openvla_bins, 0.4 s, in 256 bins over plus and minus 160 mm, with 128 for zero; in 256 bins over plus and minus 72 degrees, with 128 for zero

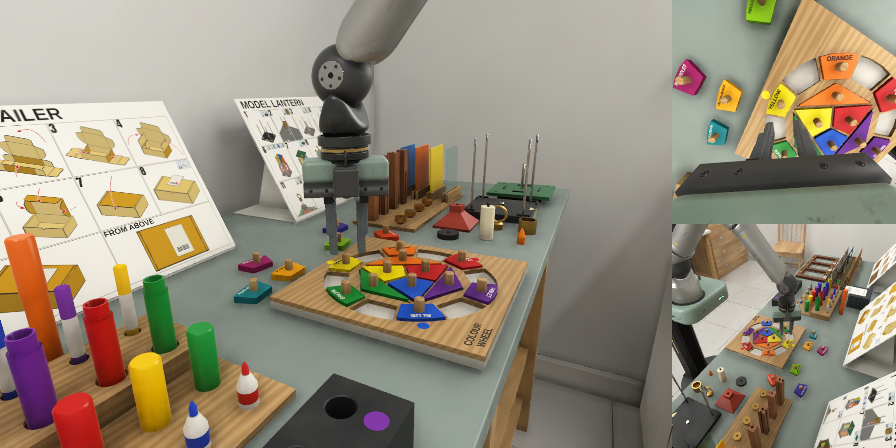R 16 28 586, 4 96 28, 100 -4 -1, 28. Base. Camera 1040, -3 -96 -29

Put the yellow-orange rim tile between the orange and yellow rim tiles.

75 125 153 128 102 120 64 128 128 128
